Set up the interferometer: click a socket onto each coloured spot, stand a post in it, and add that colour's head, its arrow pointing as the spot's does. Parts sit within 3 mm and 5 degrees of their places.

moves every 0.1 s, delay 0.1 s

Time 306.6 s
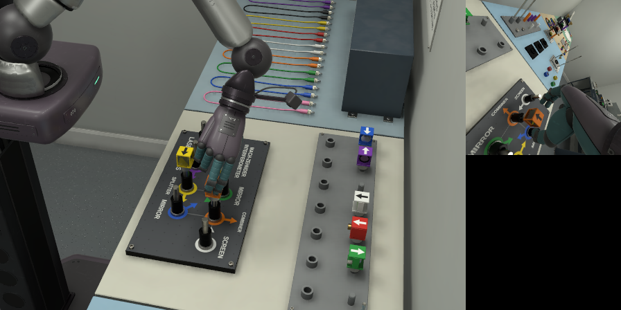C540 R497691470470595505486501401054t515512624i523581625m506580625r490541566l479540559e462579534

R529495495500467502500
R530500495500460502500
R530502495499458502500
R529503495499457501500
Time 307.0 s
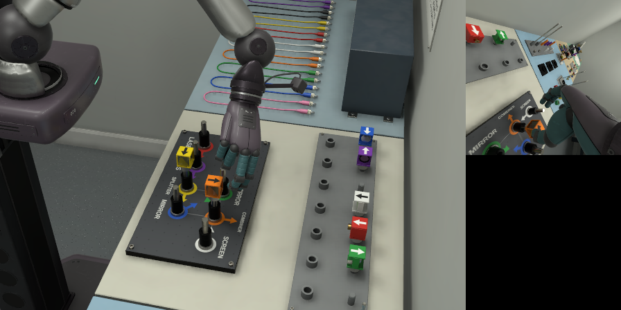C540 R509689467468594490533501406054t515512624i523581625m506580625r490540566l478539560e461577534

R528504495499457501500
R528505494499456501500
R527506494499456501500
R527505494499456500500
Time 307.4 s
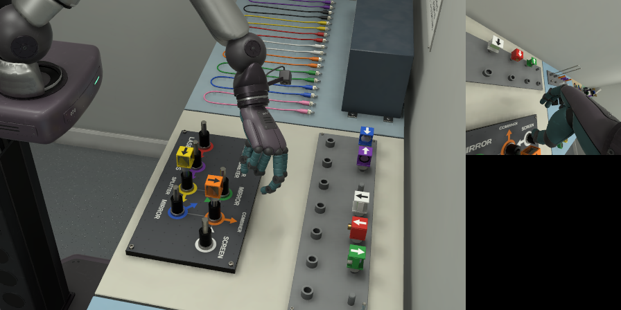C540 R518690465474593475572501431054t515512624i523581625m506580625r490540566l478539560e461577531

R526505494499457500500
R526505494499457500500
R527506494498457500500e512506474
R527505493498456499500e514509470
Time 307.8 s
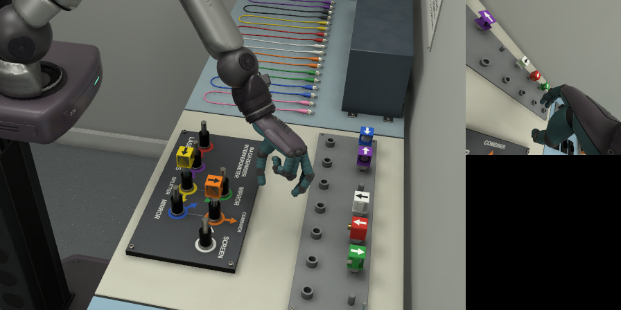C540 R529692463490592463597501478054t515512624i523581625m506580625r490540566l478539560e464577523

R526505493499456499500e515511467
R526505491499456499500e516514463
R526506491499457499500e518518462
R526506491499457499500e519523462
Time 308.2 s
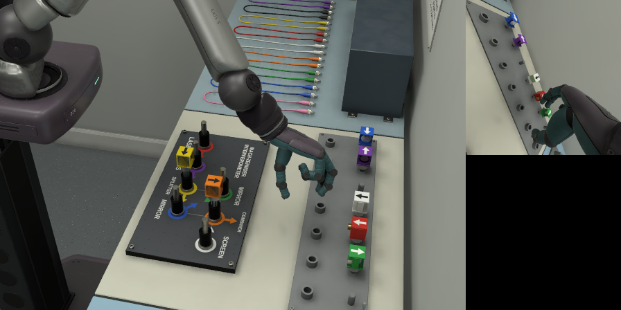C540 R540694460512591461595501531054t515512624i523581625m506580625r490540566l478539560e469582512

R526505491500457499500e520528462
R526505490500456499500
R526506490500456498500
R527508489500457498500
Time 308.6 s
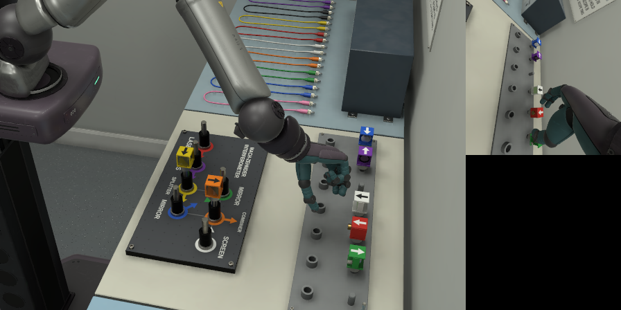C540 R551696458531591472565501576054t515512624i523581625m506580625r490540566l478539560e476593498

R527510489500462498500
R528514490500470499500
R523514493500481499500
R515512496
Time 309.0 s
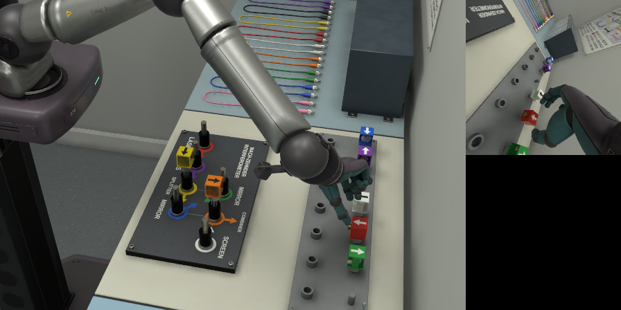C540 R562700455542590488526501597054t515512624i523581625m506580625r490540566l478539560e482611486

R506507499500497499500
R501503500
hold
hold
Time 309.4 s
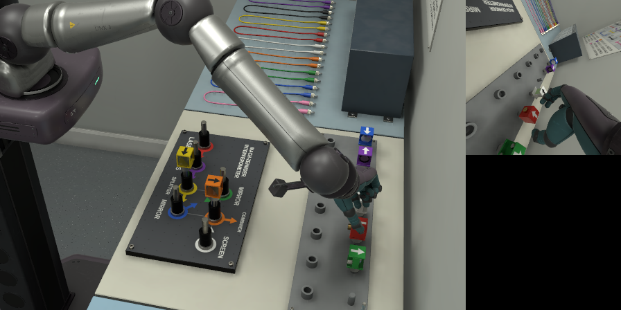C540 R565703454543590490521500598054t515512624i523581625m506580625r490540566l478539560e483614484

R499507501t500506500i500495500m500496500
R499514502
R499517502i500495500m500496500
R500514501t500504500i500495500m500496500
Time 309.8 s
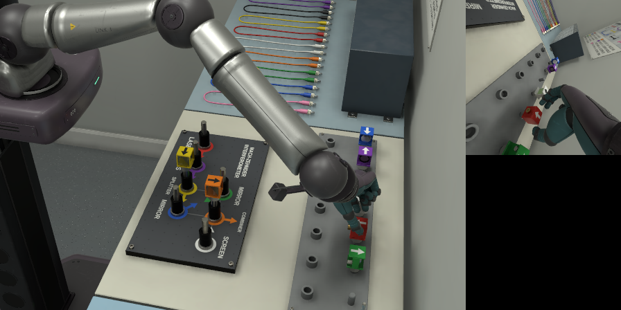C540 R565707455543590490521501598044t515518624i523576625m506577625r490540566l478539560e483617484

R499508500i500495500m500496500
Rt500503500i500496500m500496500
R499500500t500503500i500496500m500496500
Rt500503500i500496500m500496500
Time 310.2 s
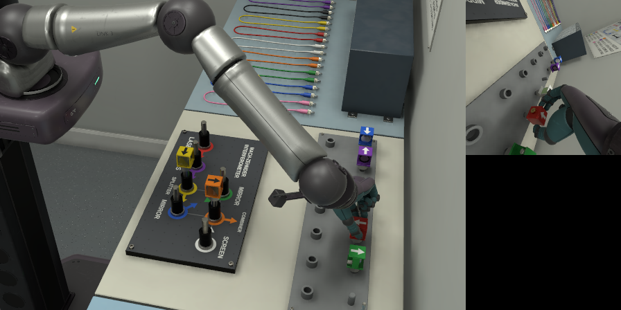C540 R565709455543590490521500598035t515521624i523571625m506572625r490540566l478539560e483618483

Rt500503500i500496500m500496500
Rt500503500i500496500m500496500
Rt500503500i500495500m500496500
Rt500500501i501500500m500496500
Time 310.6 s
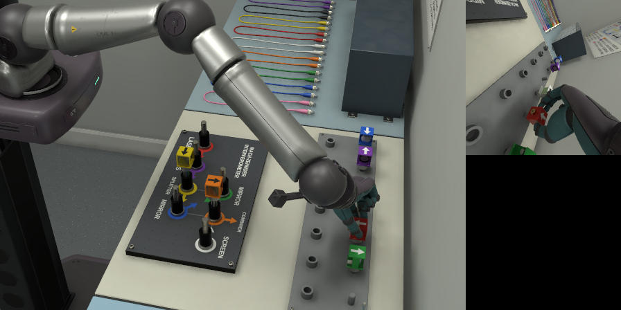C540 R565710455543590490521500598028t515524624i523567626m506567625r490540566l478539560e483618483

Ri500499500m500501500
Rt501507499i500497499m500499499r500500499l501501499
Rt501513497i499494499m500497499r500500497l501501497
Rt501515496i499493498m500494498
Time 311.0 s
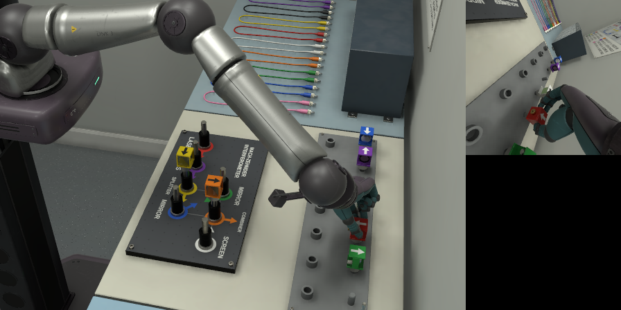C540 R565710455543590490521500598027t515525624i524566625m506567625r490540565l479539558e483618483

Rt501513497r500500497l501500497
R499497500t501513497i499490498m499492498r500500497
R499489500l500500498
R498480501i499491498r500500497l500500498
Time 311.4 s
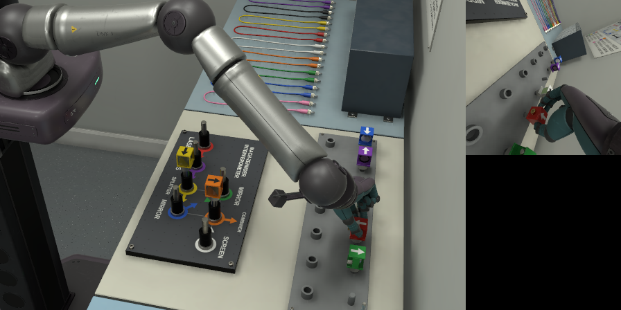C540 R565709455543590490521500598025t515526624i524566626m506566625r490540561l479540555e483618484

R494476505500499500500
R488477510501497500500t501514496r500501497l500501498
R479480518501492500500
R471482526500486500500
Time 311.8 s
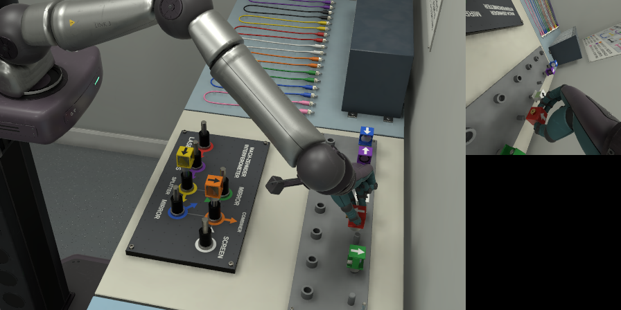C540 R561701458543590493518500598025t515525624i524565626m506565625r490541558l478540553e482610487

R463486534500480500500r500501498l500501498
R458488539500475500500
R455491541500471500500
R454491542500470500500r500502499
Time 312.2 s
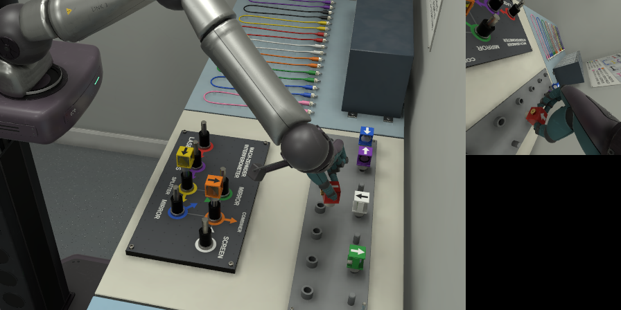C540 R548696471544590504489500599025t515525624i524565626m506565625r490541556l478541551e479600494

R454492542500470501500
R454491542500470501500
R454492542500469501500
R454491542500469501500
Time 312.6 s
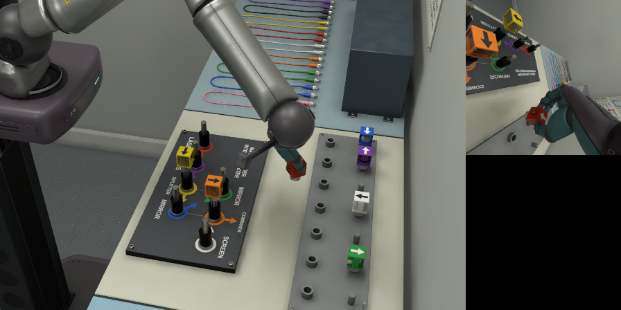C540 R531693487540590520454501589025t515525624i524565626m506565625r490543556l478541551e477592502

R454492543500470501500
R454492543500470501500
R454492543501470501500
R455491542501469501500
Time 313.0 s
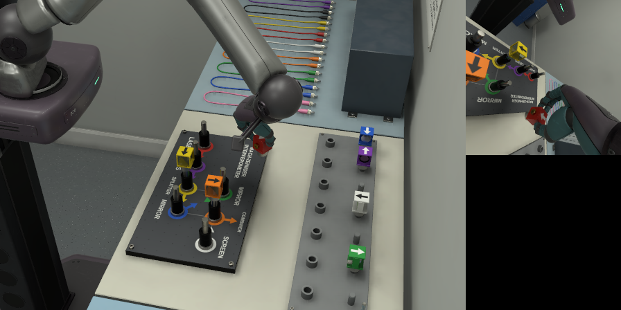C540 R515691503530590533425501566025t515525624i524565626m506565625r490543556l478541551e472585512

R455491542500470501500
R455492543500470500500
R456494542500473500500
R459496539500477500500
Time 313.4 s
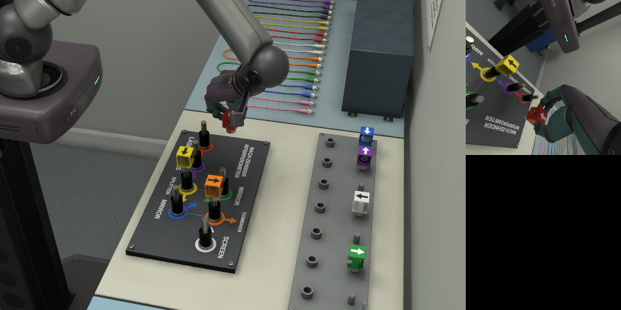C540 R499688519516590541406501535025t515525624i524565626m506565625r490543556l478541551e465578523

R465501532500485501500
R473505524500492501500
R484507514
R492506506
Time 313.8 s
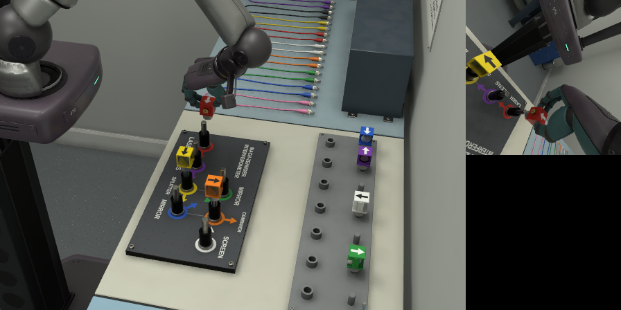C540 R488689529510590543402500522025t515525624i524565626m506565625r490543556l478541551e460575528

R497504501
hold
hold
hold
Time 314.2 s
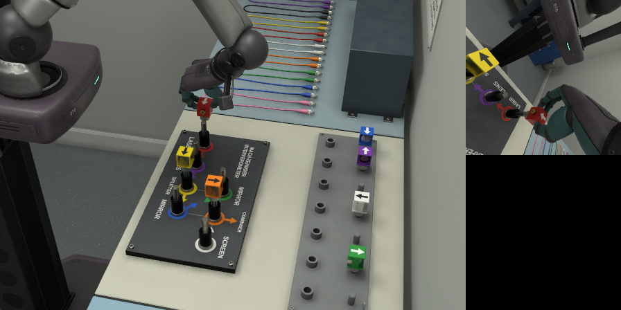C540 R488691529509590543402500522025t515525624i524565626m506565625r490543556l478541551e460575528

R496502498500500498500
R495504497500500496500
R495507498
R497508499
R498509499
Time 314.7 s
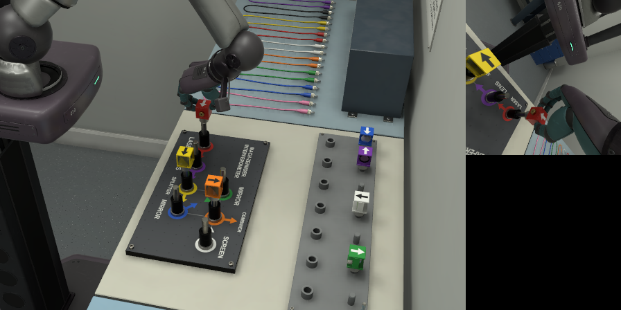C540 R487692529512590543402503522025t515525624i524565626m506565625r490543556l478541551e460575528

R499510499
R499509499
R499507499
hold
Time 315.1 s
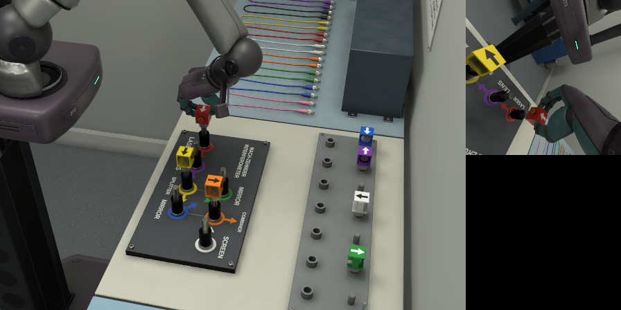C540 R487696529512590543402503522025t515525624i524565626m506565625r490543556l478541551e462577528

hold
hold
R499502499t500507499i499496499m500497499
Rt501500500i500500501m500499500
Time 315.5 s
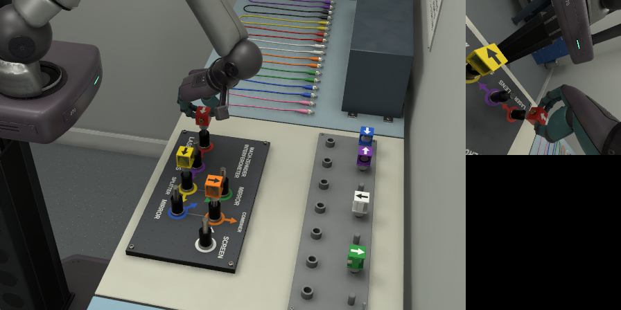C540 R487697529512589543402503522026t514525624i524565626m506565625r490543556l478541551e463577528

R499502499t500498500i500502500m500502500
Rt501496500i500504500m500504500
Rt500490500i500513499m500512500r500499502l500499501
Rt501488500i500515499m500514500r500496503l501497503
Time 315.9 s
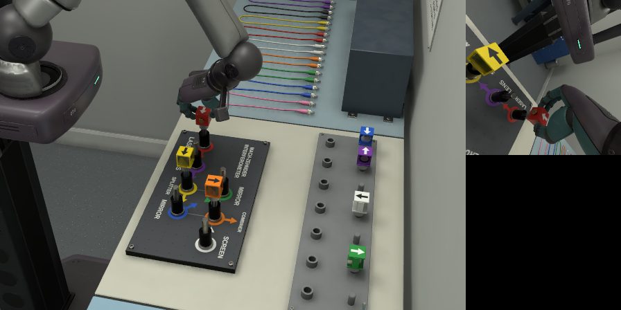C540 R487697529512590543402503522042t514517624i524574626m506574625r490542557l478541551e463578528

Rt500493500i500510499r500499505l501498505
Ri500504500m500504500r500499504
Rr500501505
R499498500l500501503
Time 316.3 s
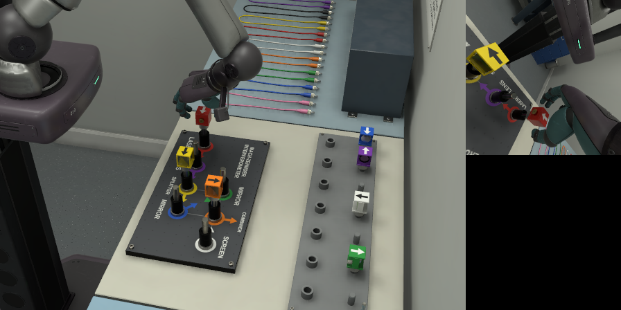C540 R487697529512590543402503522054t515513624i524581625m506581625r490541562l479539556e463578528

R499489500r500500503l500500504
R499479499l500500502
R503475499500501500500r500500502l500500501
R509478499500504500500r500499501
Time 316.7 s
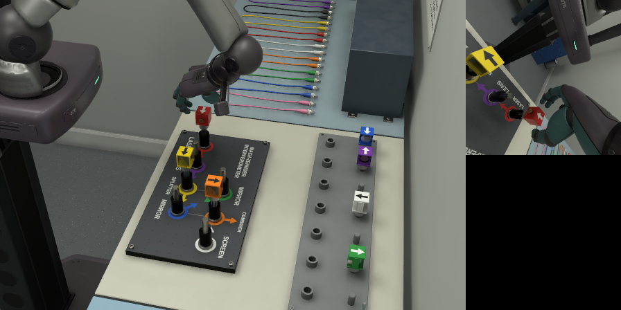C540 R487692529513590543403503522054t514513624i524581625m506581625r490541565l478539559e460574528

R520485500498513501500r500499501l501500501
R529490500496522502500
R535496500494531503500
R537500501493537504500
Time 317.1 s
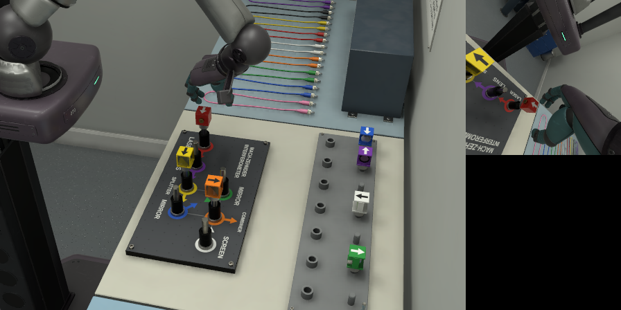C540 R497688529520592535410502544054t514513624i524581625m506581625r490540566l479539560e460574528

R537502501493541506500
R537503501493542507500
R538504501494542507500
R538504501495542507500
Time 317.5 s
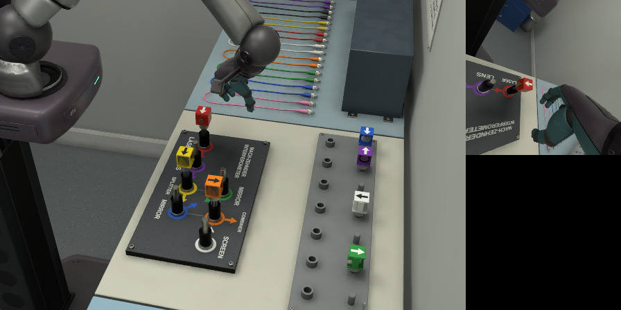C540 R511689529524596514443502582054t514513624i524581625m506581625r490540566l479539560e462577529

R538504501497542508500
R539504501498542509500
R539504500499542509500
R540504499500542509500
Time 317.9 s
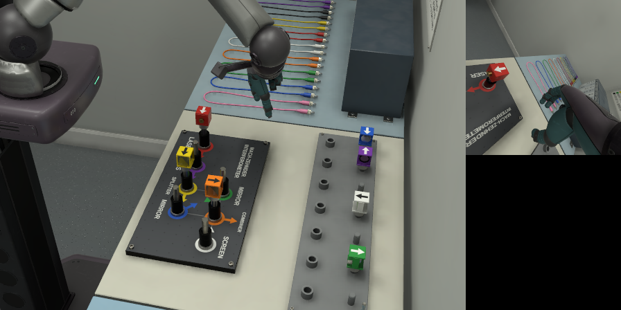C540 R525691529516599500492501600054t514513624i524581625m506581625r490540566l479539560e465580531

R539504499501542508500
R539504499503542508500
R539504499504542508500
R540504498505542508500
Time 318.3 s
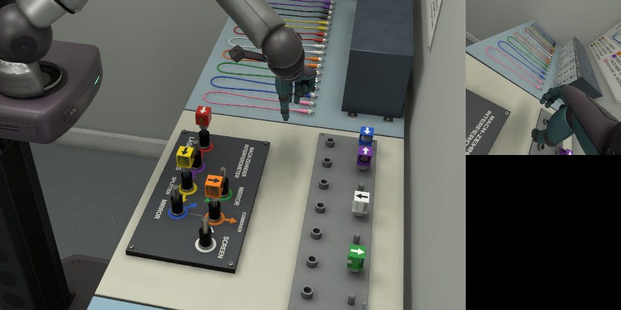C540 R539693528504600497543501590054t514513624i524581625m506581625r490540566l479539560e468585534

R539505498506542507500
R539505498507542506500
R538505497507542505500
R538504497508542504500
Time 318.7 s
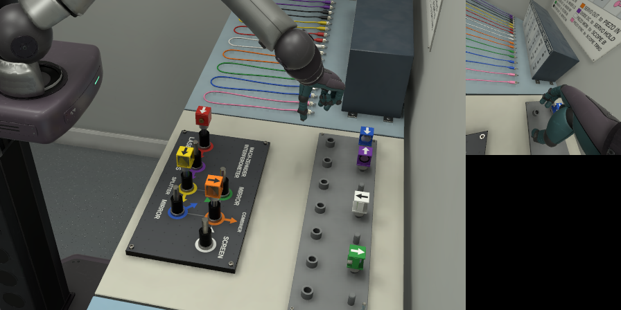C540 R553695528495600506582501557054t514513624i524581625m506581625r490540566l479539560e471591537

R538504497509542503500
R538505497509542502500
R539507496509542500500
R539509497508540499500
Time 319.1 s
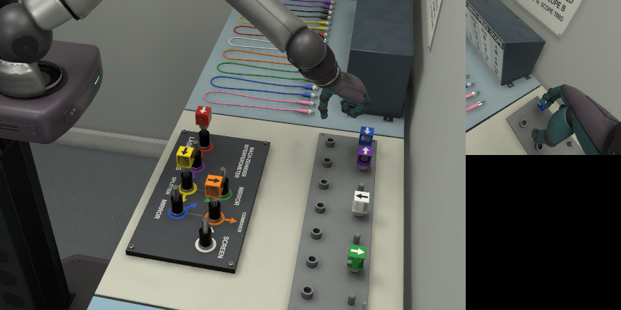C540 R568696528498598520600501508054t514513624i524581625m506581625r490540566l479539560e473598541

R537512498506530499500
R532514498504519499500
R522513499502510499500
R511510499
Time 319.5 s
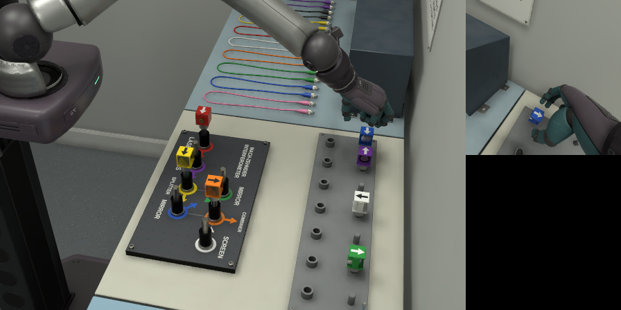C540 R580701528505597525598501479054t514513624i524581625m506581625r490540566l479539560e477609544

hold
hold
hold
R499507499t501505500i500495500m500495500
R499514498
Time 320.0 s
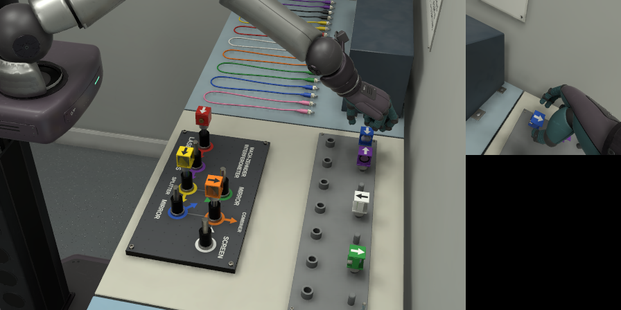C540 R581703528506597525598500478053t514513624i524581626m506580625r490540566l479539560e478611544

R499518498t500505500i500495500m500495500
R499515498t500504500i500495500m500495500
R499509499t500504500i500495500m501495500
Rt500504500i500495500m501495500
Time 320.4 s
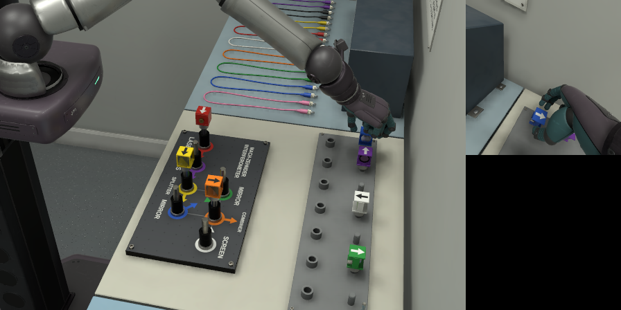C540 R581709527506597525598500478040t515519624i524574626m506573625r490540566l479539560e479614543

Rt500504500i500495500m500495500
Rt500504500i500494500m500495500
Rt500504500i500494500m500495500
Rt500504500i500494500m500495500
